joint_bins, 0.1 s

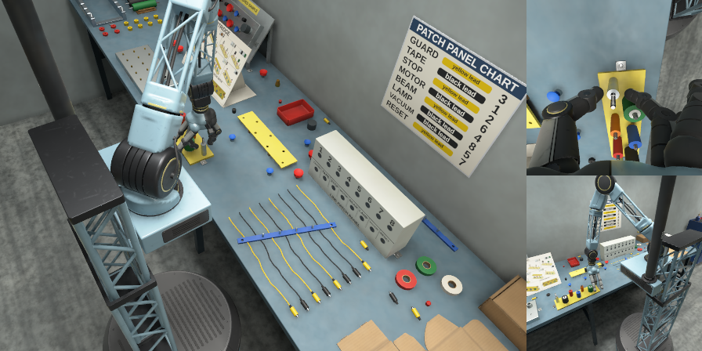R joints -34 41 13 130 -41 12 -85, 391 342 81, 0 0 -100, -98 18 0, 36, tips 0 -31 176, 30 122 159, 0 28 178, -30 123 158. Torso joints 673. Base. Camera -128 -698 1228, 41 51 -76, 82 -57 6

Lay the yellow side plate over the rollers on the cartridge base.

135 122 136 129 131 135 124 61 128 128 128 128 128 128 128 128 128 128 128 128 128 128 128 128
